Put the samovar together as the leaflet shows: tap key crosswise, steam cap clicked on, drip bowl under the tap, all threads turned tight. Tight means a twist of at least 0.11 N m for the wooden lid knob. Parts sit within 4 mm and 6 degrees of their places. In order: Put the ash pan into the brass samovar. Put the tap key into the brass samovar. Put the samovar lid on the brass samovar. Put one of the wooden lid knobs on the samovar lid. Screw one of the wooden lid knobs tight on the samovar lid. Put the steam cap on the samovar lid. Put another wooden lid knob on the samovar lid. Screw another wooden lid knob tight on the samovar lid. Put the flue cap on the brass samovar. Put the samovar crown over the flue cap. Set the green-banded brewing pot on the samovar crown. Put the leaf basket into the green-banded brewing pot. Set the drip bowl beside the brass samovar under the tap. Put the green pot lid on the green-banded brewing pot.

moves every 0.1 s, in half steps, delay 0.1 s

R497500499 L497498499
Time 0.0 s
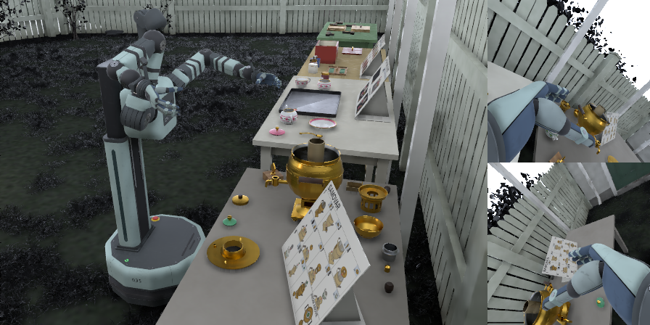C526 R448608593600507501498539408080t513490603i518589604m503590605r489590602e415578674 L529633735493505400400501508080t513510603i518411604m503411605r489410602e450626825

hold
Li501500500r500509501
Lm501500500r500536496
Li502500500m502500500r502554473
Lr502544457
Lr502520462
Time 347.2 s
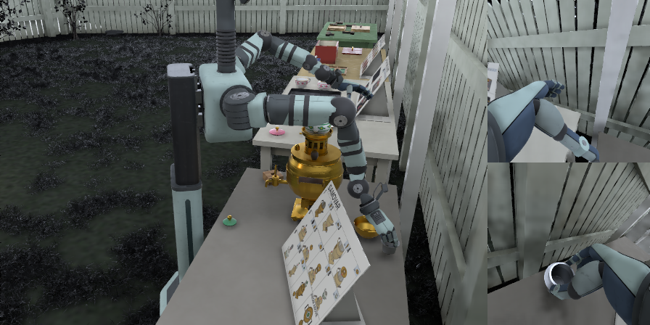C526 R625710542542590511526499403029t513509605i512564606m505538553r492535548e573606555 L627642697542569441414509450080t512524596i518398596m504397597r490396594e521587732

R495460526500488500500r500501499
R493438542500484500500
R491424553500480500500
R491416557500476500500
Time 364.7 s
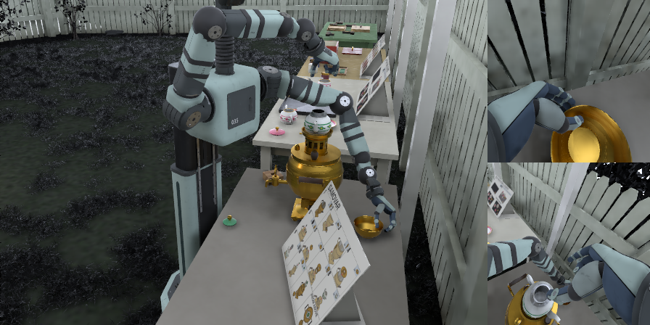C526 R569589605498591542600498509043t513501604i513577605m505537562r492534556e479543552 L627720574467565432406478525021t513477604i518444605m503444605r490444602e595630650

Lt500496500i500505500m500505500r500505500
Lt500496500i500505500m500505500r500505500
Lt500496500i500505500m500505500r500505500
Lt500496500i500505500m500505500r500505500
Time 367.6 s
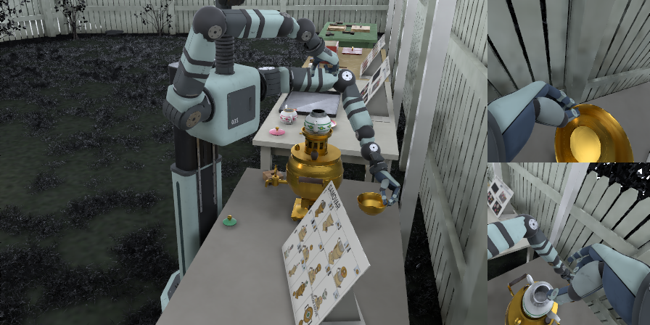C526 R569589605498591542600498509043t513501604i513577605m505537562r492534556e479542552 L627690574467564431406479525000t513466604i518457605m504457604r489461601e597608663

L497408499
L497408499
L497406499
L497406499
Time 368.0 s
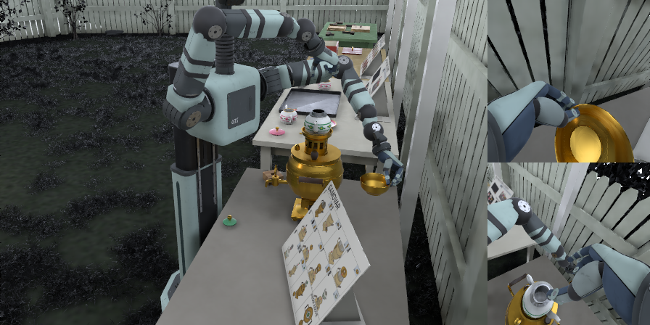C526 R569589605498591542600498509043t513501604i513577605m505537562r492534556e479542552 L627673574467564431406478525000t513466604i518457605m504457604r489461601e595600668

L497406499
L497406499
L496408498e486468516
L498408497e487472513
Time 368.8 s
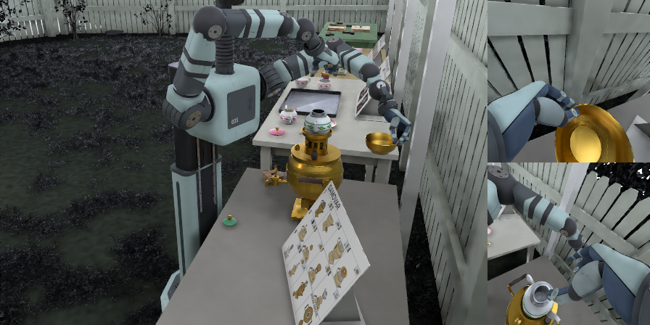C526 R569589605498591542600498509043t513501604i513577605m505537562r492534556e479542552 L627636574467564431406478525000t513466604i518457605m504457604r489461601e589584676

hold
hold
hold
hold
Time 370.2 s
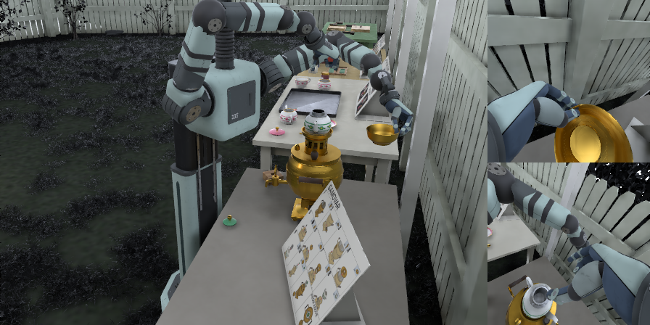C526 R569582605498591542600498509043t513501604i513577605m505537562r492534556e479537551 L627627574467565431406478525000t513466604i519457605m504457604r489460602e588577676

R497456499e503458501 L497454499e501458497
R496458500e503460501 L498456501e501458497
R496458500e504460500 L498458501e501458497
R496458500e504460500 L496458500m500507496r501505498e501458497
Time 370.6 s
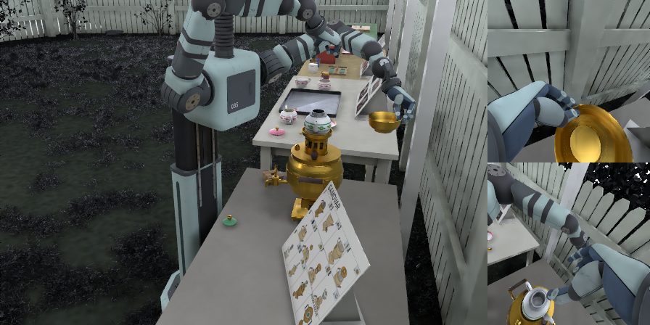C526 R569572605498591542600498509043t513501604i513577605m505537562r492534556e479528552 L627617574467565431406478525000t513466604i519457605m504457604r489461602e588567676

R496464500e504460500 L494462499e502462496
R496476500e506466499 L496472500e503470498
Re506484499
hold
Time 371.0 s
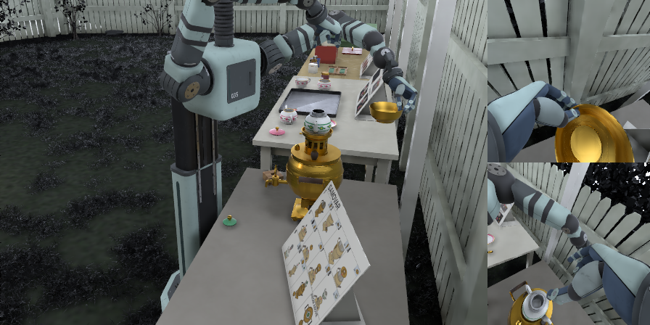C526 R569565605498591542600498509043t513501604i513577605m505537562r492534556e479519551 L627609574467565431406478525000t513466604i519457605m503457604r489461602e588559676

hold
hold
hold
Lm501506497 B499500502
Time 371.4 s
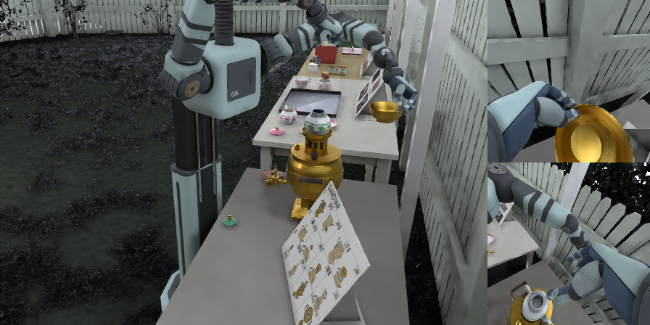C526 R569565605498591542600498509043t513501604i513577605m505537562r492534556e479519551 L627610574467565431406478525000t513466604i519457605m503457604r489461602e588559676

B493501512
B485503527
B476504542
B469505555
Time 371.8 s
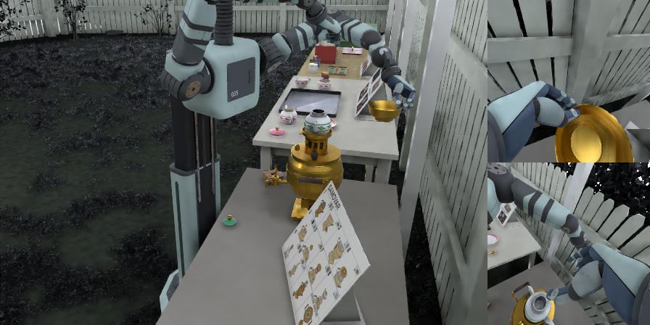C526 R569565609496591542599498512043t513501604i513577605m505537562r492534556e480519554 L627610581469565430405478521000t513466604i519457605m504457604r489461602e584559683

B464506565
Lr502505497 B461506570
B461506570
B463505567
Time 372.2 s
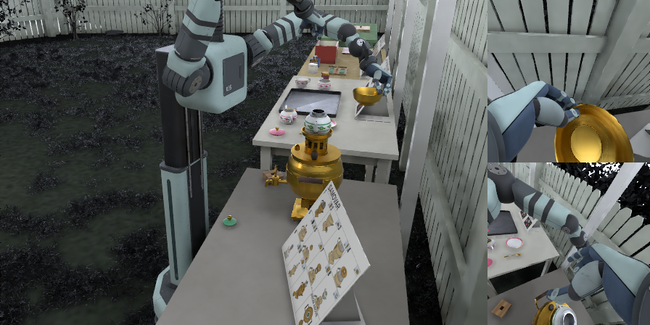C526 R558565640489591540595498531043t513501604i513577605m505537562r492534556e482518567 L621609623483564425402479504000t513466604i519457605m504457604r489461602e560559713

B467505560
Lr501504498 B472504550
B480504536
B489502521
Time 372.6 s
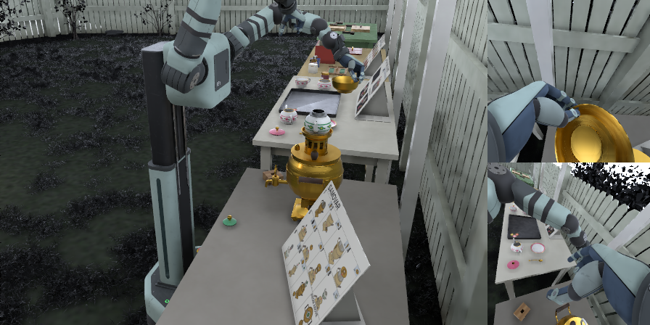C526 R543565665482591538588498547043t513501604i513577605m505537562r492534556e482519579 L608609659497564424403479486000t513466604i519457605m504457604r490461602e533559737

hold
hold
hold
R496498498
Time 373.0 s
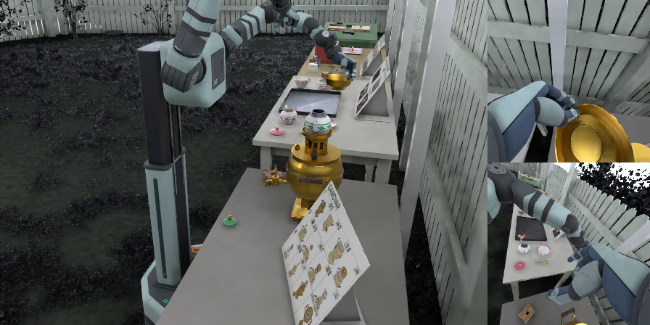C526 R541565669480591537586498551043t513501604i513577605m505537562r492534556e482519582 L606609666500564424404478482000t513466604i519457605m504457604r491461602e527559741

L490494504
hold
hold
hold
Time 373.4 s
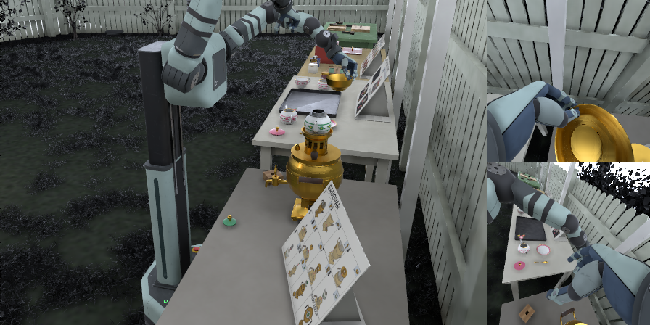C526 R540565669480591537586498551043t513501604i513577605m505537562r492534556e482519582 L605609666500564424404479482000t513466604i519457605m504457604r491461602e527559741

hold
hold
L480512498500506500500
L461530501500514500500
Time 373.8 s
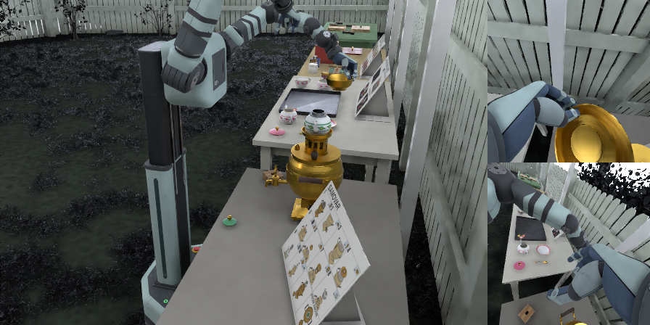C526 R541565669480591537586498550043t513501604i513577605m505537562r492534556e482519582 L606610665499565424404478483000t513466604i519457605m504457604r491461602e527559742

L443550503500520500500
L433564502498524501500
L430568501498526501500
L429568499500526500500
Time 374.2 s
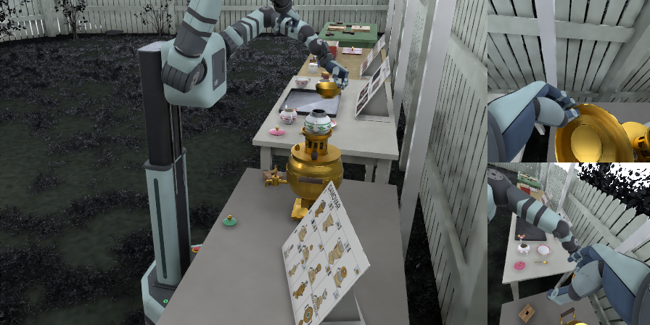C526 R540565669480591537586498551043t513501604i513577605m505537562r492534556e482519582 L595620666489564424402478495000t513466604i519457605m504457604r491461602e524565747

L428568498500528500500
L428568498500528500500
L428568498501526502500
L430568497499526503500
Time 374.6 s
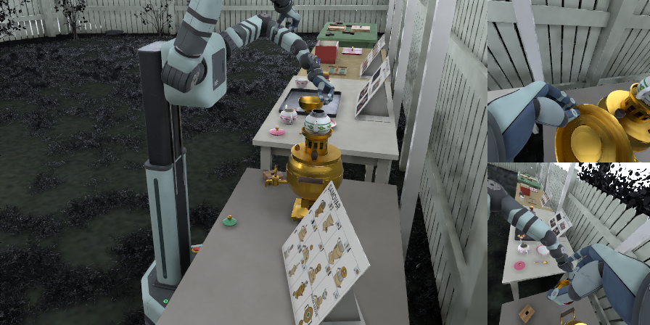C526 R541565669480591537586498551043t513501604i513577605m505537562r492534556e482519582 L580635667474565428404479515000t513466604i519457605m504457604r491461602e521573752

L431570491498524501500
L431570484500522500500
L432570478500520500500
L435570475500518500500
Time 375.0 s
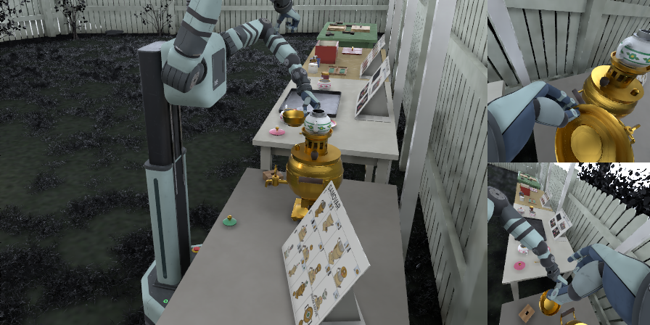C526 R541565669480591537586498551043t513501604i513577605m505537562r492534556e482519582 L565651665462564434408478532000t513466604i519457605m504457604r491461602e522578752

L435572472500518500500
L437570471500518500500e539534469
L439570470500516500500e540538466
L438572468500516500500e540542459
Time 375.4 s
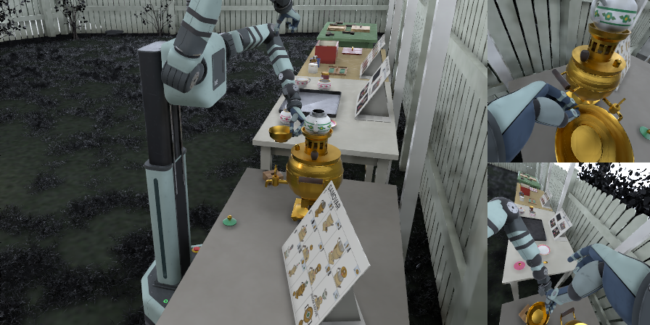C526 R541565669480591537586498550043t513501604i513577605m505537562r492534556e482519582 L551667660453564440413478545000t513466604i519457605m504457604r491461602e529583746

L436572469501516502500e536550459
L438570468501518502500e534554453
L441572466500518500500t503474486m500505498r500504497
L442570460500514500500
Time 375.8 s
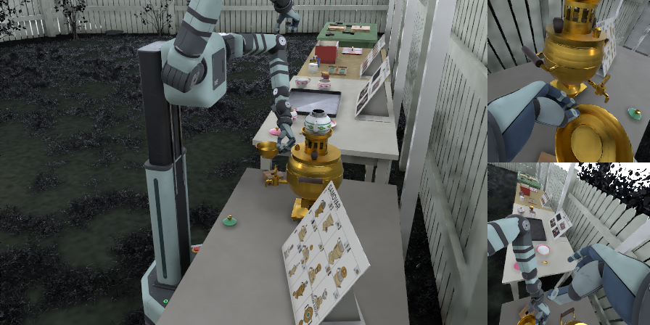C526 R541565669480591537586498550043t513501604i513577605m505537562r492534556e482519582 L536685652444564447421477557000t513466604i519457605m504457604r491461602e539597734

L448570454500500500500
L456568448500486500500
L461566442500474500500
L467564436502468499500
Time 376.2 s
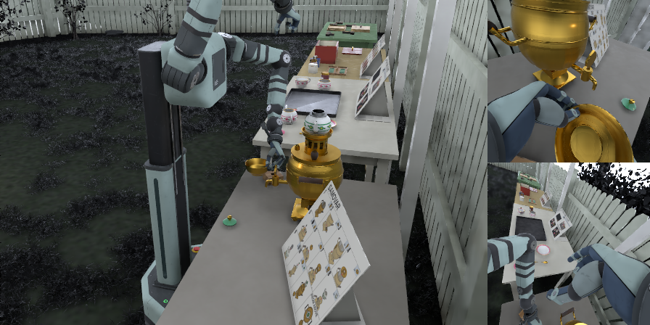C526 R541565669480591537586498550043t513501604i513577605m505537562r492534556e482519582 L527699644444564447421477557000t513466604i519457605m503457605r490461601e541609726

L469564432502464499500
L472562433500464500500
L477552444500468500500
L483538457502476499500
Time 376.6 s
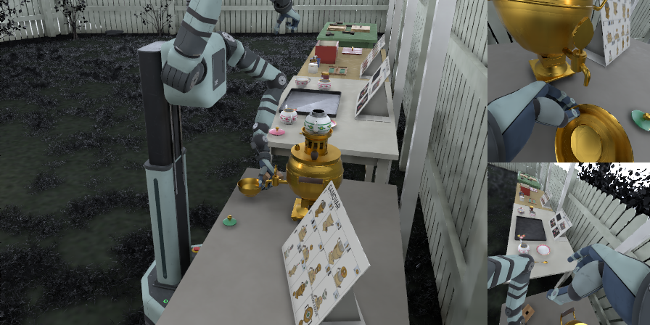C526 R541565669480591537586498551043t513501604i513577605m505537562r492534556e482519582 L520714627460563434408477533000t513466604i519457605m503457605r490461601e533633711

L491520478
L497504492500496500500
hold
hold
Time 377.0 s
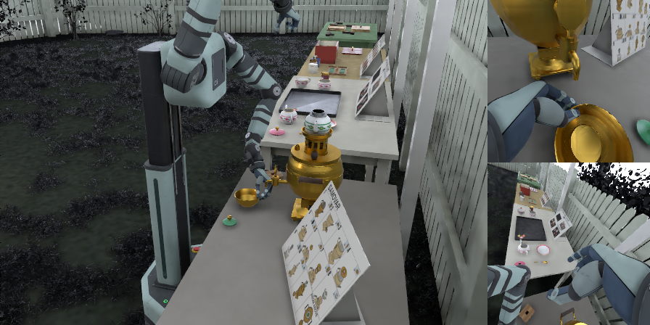C526 R541565669480591537586498551043t513501604i513577605m505537562r492534556e482519582 L519718623466564431406477525000t513466604i519457605m503457605r490461601e531637708

hold
hold
L500500500
L501500502
hold
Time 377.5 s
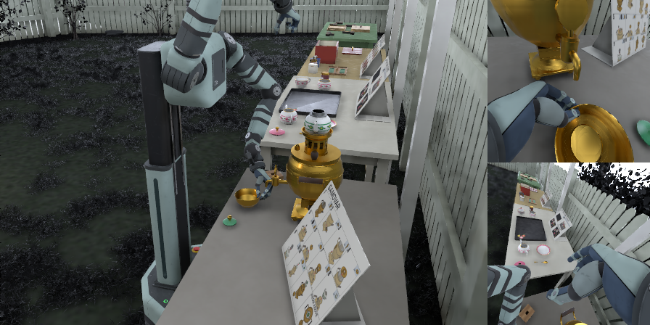C526 R541565669480591537586498551043t513501604i513577605m505537562r492534556e482519582 L519718623466564431406477525000t513466604i519457605m503457605r490461601e531636708

hold
hold
L508498497e499500503
L517500494503500501500
L526500493
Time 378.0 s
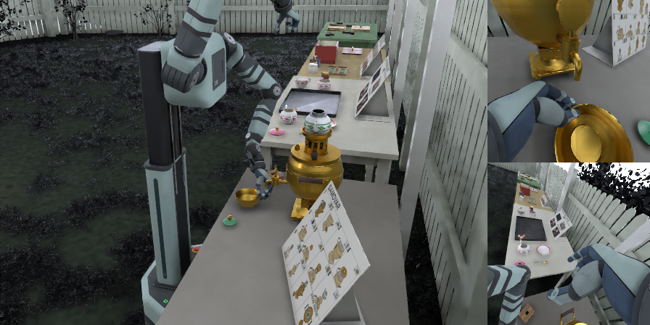C526 R541565669480591537586498551043t513501604i513577605m505537562r492534556e482519582 L520718623466564431406477525000t513466604i519457605m503457605r490461601e531636708

L533498489
L538498488503500501500
L539498487
L538498488503500501500
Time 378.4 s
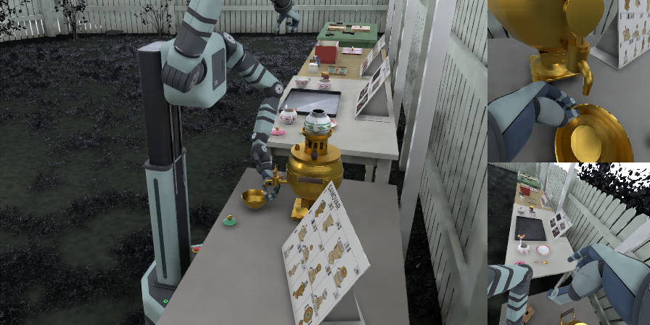C526 R541565669480591537586498550043t513501604i513577605m505537562r492534556e482519582 L527718621466565432406476525000t513466604i519457605m503457605r490461601e533634707

L537498491
L531498493503500501500i497518491m501506497
L522498493
L511498495
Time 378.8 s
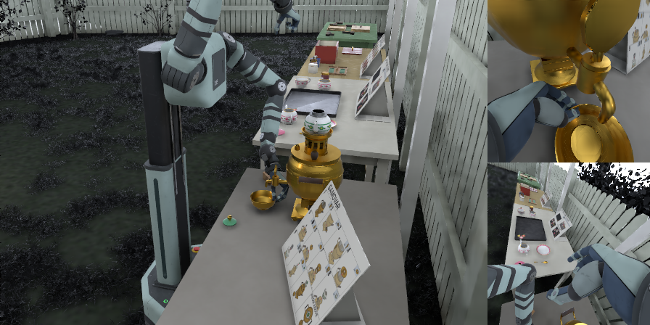C526 R541565669480591537586498551043t513501604i513577605m505537562r492534556e482519582 L535718619466566433406476524000t513466604i519457605m504457605r490461601e536632704

hold
hold
hold
L497500499
L496504498499500503500
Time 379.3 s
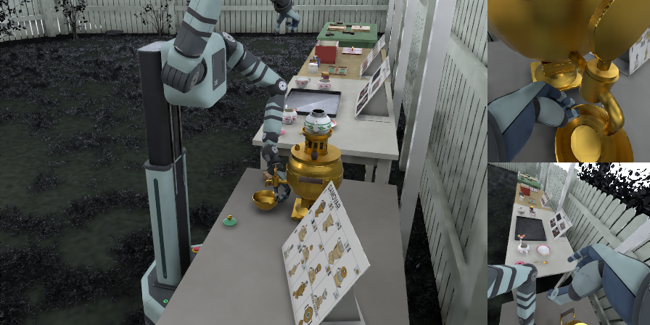C526 R541565669480591537586498551043t513501604i513577605m505537562r492534556e482519582 L537718619466566433406476524000t513466604i518457605m504457605r490461601e536631704

L496506498
L499508498
L500508500
L498506501
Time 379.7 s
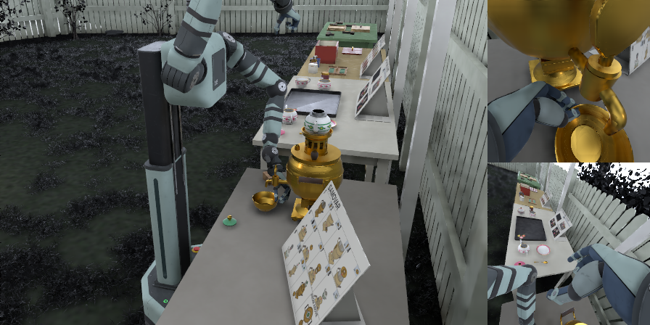C526 R541565669480591537586498550043t513501604i513577605m505537562r492534556e482519582 L537720618465565433406475524000t513466604i518457605m504457605r490461601e536632703

hold
hold
hold
Lt501486494i499509496m500504498r501502499
Lt501500500i500501500m500501500r500501500
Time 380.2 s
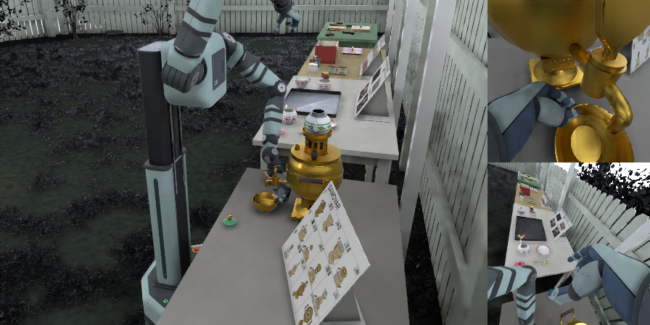C526 R541565669480591537586498551043t513501604i513577605m505537562r492534556e482519582 L537721618465565433406475524000t513466604i518457605m504457605r490461601e535633703

Lt500501500i500499500m500499500r500499500
hold
Li500499500m500498500r500498500
Lt500500499i500499500m500498500r500498500
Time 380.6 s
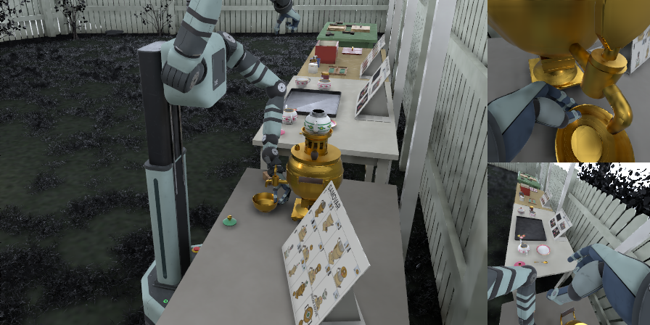C526 R541565669480591537586498551043t513501604i513577605m505537562r492534556e482519582 L537721618465565433406474524001t514469604i519456606m504456605r490460601e535633703

Lt500504499i500494499m500495500r500495500
Lt499509500i499489499m500491500r500491500
Lt499510501i499488500m499490501r500488501
Lt499506501i499492501
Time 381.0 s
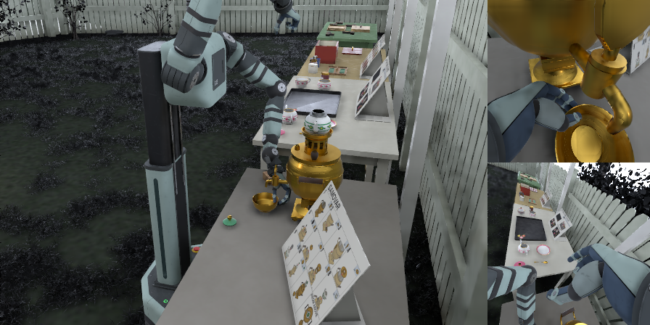C526 R541565669480591537586498551043t513501604i513577605m505537562r492534556e482519582 L537721618465565433406474524013t513475604i518448605m504449605r490453601e535633703

Lm499496500r500491501
hold
hold
hold
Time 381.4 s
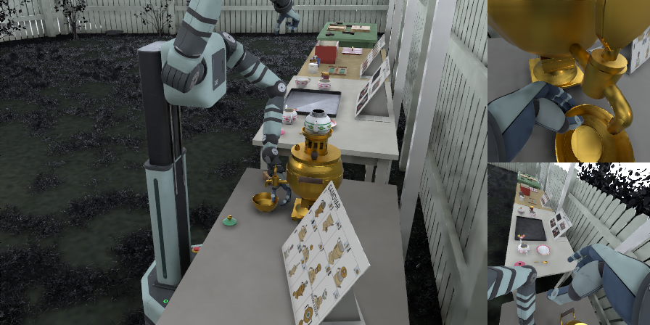C526 R541565669480591537586498551043t513501604i513577605m505537562r492534556e482519582 L537721618465565433406474524023t512479604i517443606m503443605r490443602e535632703

hold
R496520490502504499500t500504500i500496500 L498490501
R496546482504508500500t500507500i500492500 L500478504
R496570472506510501500t500510500i500489500 L505466511e509482525
R498584466507512503500t500510500i500494500 L507460519e511474536
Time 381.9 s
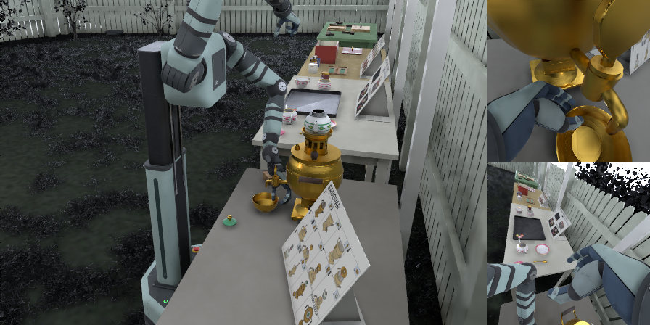C526 R541571667482590540588497547035t513506604i513571605m505537562r492534556e483520579 L537718619465565433406475524023t512479604i517443606m503443605r490442602e537630706

R497590464508514502500t500503500i500495500 L509456534
R497594464507514500500t500502500 L506456551
R495592465507514500500 L489458558
R495592465508516502500t500506500i500493500m500500498r500500498 L473460559
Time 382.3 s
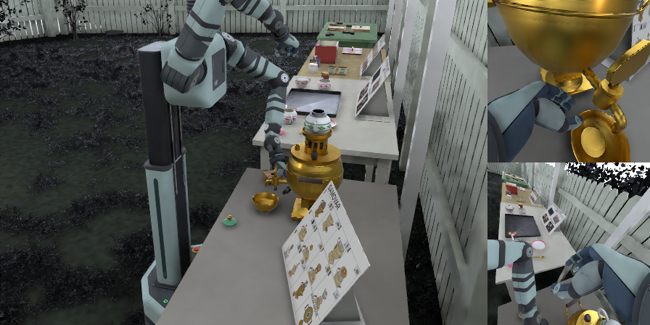C526 R541591659485587546592496538026t513512604i513565605m505537562r492534556e488523573 L539709628465565433406475524023t512479604i517443606m503443605r490442602e539622717

R495592465508516502500t500502500i500499500m501500500r500499500 L465462557
R497592464507514500500t500503500i500497500m501500500r500499500 L462462557
R497592464507514500500t500499500i500503500m500500501r500500501 L464462555
R497592464508514502500 L466466554
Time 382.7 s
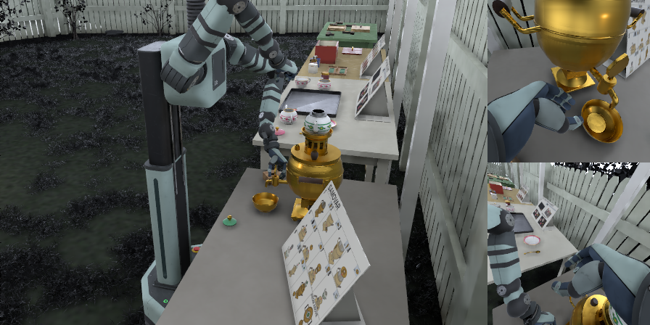C526 R541612652490584553596495527021t513515604i513562605m506537562r492533555e498531570 L532700641465566433406475524023t512479604i517443606m503443605r490442602e535616730

R494592464508514502500 L469470545
R490590461507514500500 L476478534
R484586458507514500500 L486488516
R476582454507514500500 L495496503
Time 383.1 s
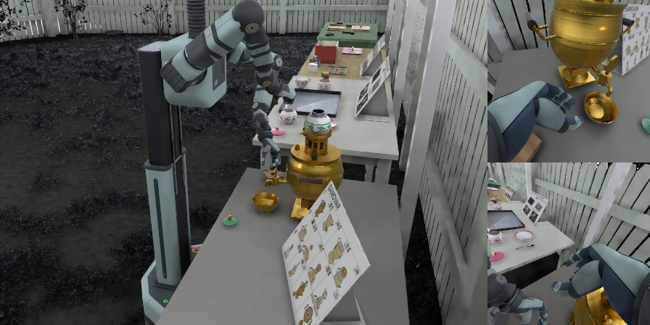C526 R541632644495581558598494517024t513514604i513565605m505537562r492534556e509546564 L526695650465566433406475524023t512479604i517443606m503443605r490442602e531612737

R466576448507512500500
R457572446507512500500
R450566446507512500500
R447564446507510500500
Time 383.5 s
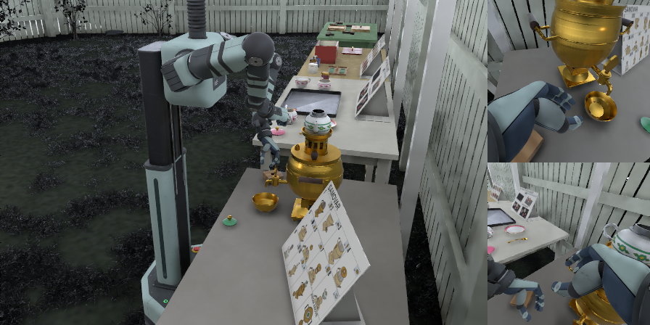C526 R533649633500578562600495507024t513514604i513565605m505537562r492534556e511570547 L526695650465565433406474524023t512479604i517443606m503443605r490442602e531612737

R449564445507510500500
R449564445506510499500
R449564445506510499500
R450566446504510500500
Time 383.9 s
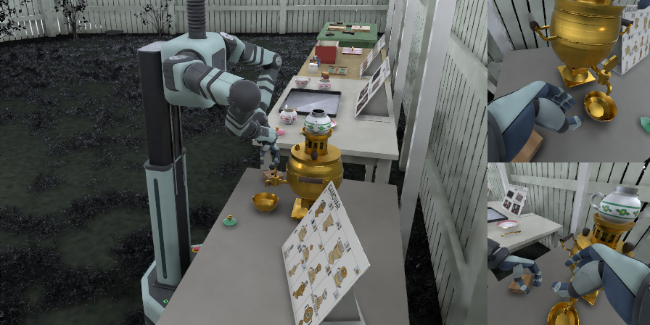C526 R524661623504576565600496500024t513514604i513565605m505537562r492534556e501591534 L526695650465565433406474524023t512479604i517443606m503443605r490442602e531612737

R450566446504510500500
R450566446506510499500
R450566446507510500500
R448566447506510501500
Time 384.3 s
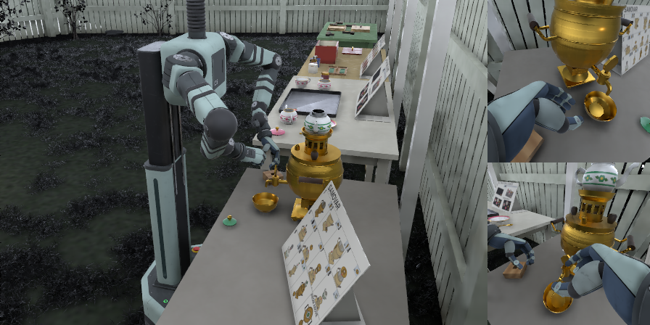C526 R513676611508573568600496492024t513514604i513565605m505537562r492534556e485607526 L526695650465565433406474524023t512479604i517443606m503443605r490442602e532611737

R448566447506510501500
R447566446506510501500
R449566445504510500500
R449566445504512500500
